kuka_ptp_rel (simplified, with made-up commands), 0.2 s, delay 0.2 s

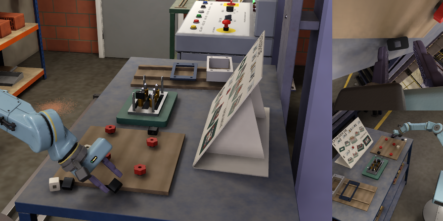R joints 56 73 53 61 -44 35 -165, 738 -362 23, 66 9 -75, 51 67 53, 35. Torso joints 504. Base. Camera 1021 -1163 615, -16 89 -43, 98 17 0

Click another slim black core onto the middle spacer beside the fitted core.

PTP_REL {A1 -0.08, A2 0.04, A3 -0.03, A4 -0.11, A5 0.01, A6 0.05, A7 -0.02}
